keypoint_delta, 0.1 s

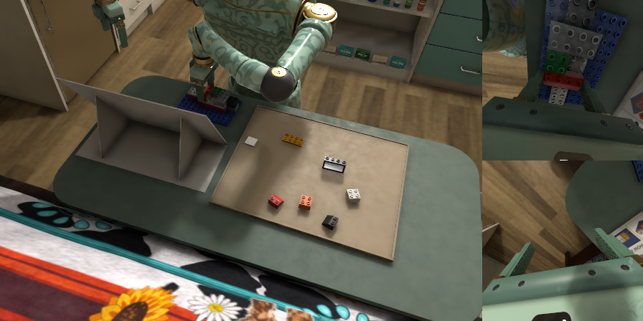R -393 774 1168, 0 100 0, 64 0 -77, 110. L -99 910 1056, 0 100 0, -39 0 -92, 64. Base. Camera 957, 2 77 64, 100 -2 0

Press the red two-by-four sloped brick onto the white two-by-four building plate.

R500500500 L500501500494499486505499512 B500500500
